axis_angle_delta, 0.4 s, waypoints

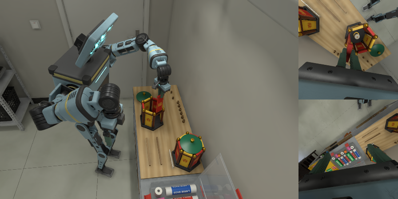R 378 -453 593, 0 0 -100, 0 100 0, 110. L 495 44 369, -1 0 -100, -78 63 1, 12. Base. Camera 605 -877 1273, -14 68 -72, 97 24 4

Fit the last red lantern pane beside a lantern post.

right position: 0.0 0.0 0.0
left position: 0.0 0.0 -10.8; gripper: 0.0
base: 0.0 0.0 0.0
